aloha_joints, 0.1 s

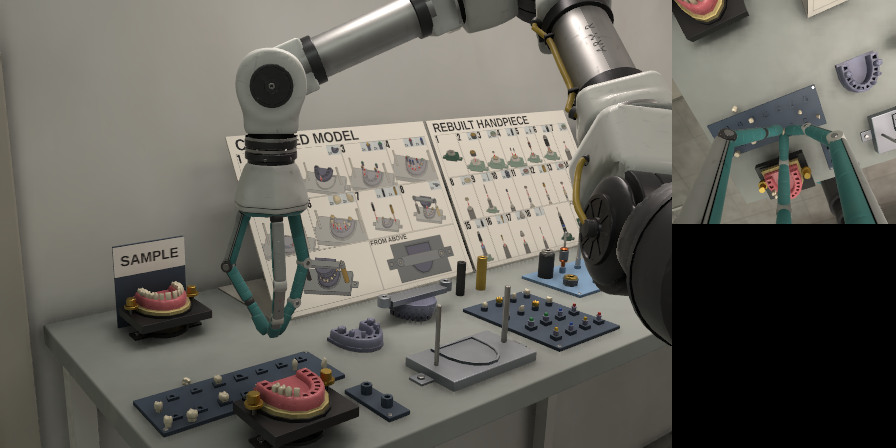R joints 16 130 -22 111 -55 66 21, 413 -456 77, 1 0 -100, -95 32 -1, 2, tips 0 -9 199, 6 5 200, -6 3 199. Torso joints 213. Base. Camera 390 366 417, -6 -97 -25, -100 6 1
[0.286, 2.264, -0.388, 1.930, -0.966, 1.148, 0.375, 0.01, 0.000, -0.009, 0.199, 0.006, 0.005, 0.200, -0.006, 0.003, 0.199, 0.213, 0.000, 0.000, 0.000]

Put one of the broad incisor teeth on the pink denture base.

[0.353, 2.225, -0.324, 2.015, -1.031, 1.203, 0.102, 0.00, 0.000, -0.005, 0.199, 0.000, 0.000, 0.197, -0.002, 0.001, 0.198, 0.213, 0.000, 0.000, 0.000]
